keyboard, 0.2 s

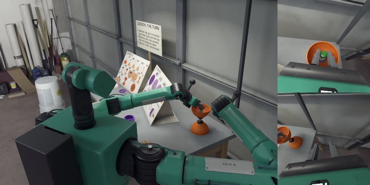R 415 651 1011, 49 71 51, 73 -1 -68, 36. L 318 704 1273, 70 65 29, 39 0 -92, 24. Base. Camera 871, -3 42 91, 100 7 0

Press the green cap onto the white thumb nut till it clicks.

L> f5 s1 x9
